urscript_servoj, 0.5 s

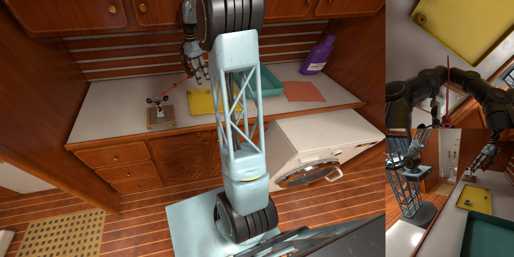R joints 1 30 -7 78 3 75 146, 781 -67 1118, -5 0 -100, -90 -44 5, 0, tips 0 -12 175, 30 105 172, 0 6 176, -30 99 175. Torso joints 446. Base. Camera 13 179 1593, 60 -20 -77, -32 -95 0
servoj([0.0109, 0.5267, -0.1247, 1.3625, 0.0604, 1.3083, 2.5464])
rq_move(255)
set_thumb([0.000, -0.012, 0.175])
set_index([0.030, 0.105, 0.172])
set_middle([0.000, 0.006, 0.176])
set_ring([-0.030, 0.099, 0.175])
set_torso([0.446])
set_base([0.000, 0.000, 0.0000])

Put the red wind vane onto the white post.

servoj([-0.0740, 0.5065, -0.0613, 1.3939, 0.0588, 1.3212, 2.5057])
set_thumb([0.000, 0.011, 0.162])
set_index([0.030, 0.108, 0.170])
set_middle([0.000, -0.026, 0.155])
set_base([0.000, 0.000, -0.0005])
